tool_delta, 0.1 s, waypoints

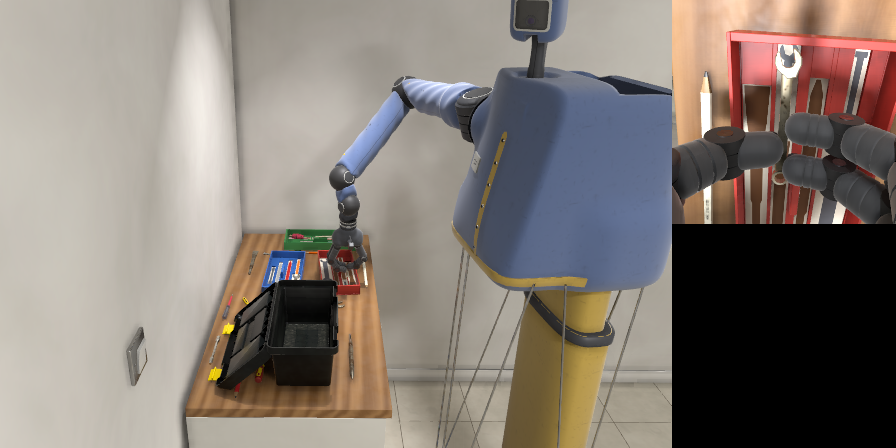R 51 991 1908, -1 100 10, -100 0 -9, 0, tips 0 -12 159, 15 10 160, -15 10 160. Base. Camera 1061, 1 39 92, 100 -1 0

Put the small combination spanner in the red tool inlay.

R500501502499492499500t500503499i500496498m500497498 B500500500
